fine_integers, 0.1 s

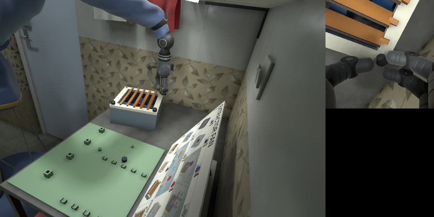R 747 -634 117, 10 6 -99, 48 87 10, 15, tips 0 -20 160, 15 19 161, -15 15 160. Base. Camera 143 -1279 521, 60 62 -50, 76 -65 11
74688,-63352,11711,7699,29563,1227,1490,0,-2033,15952,1517,1875,16089,-1517,1540,16047,0,0,0

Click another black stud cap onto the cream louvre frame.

73870,-63828,12646,7451,29674,1163,1896,0,-2257,15855,1517,2136,16025,-1517,2080,16071,-3,6,0
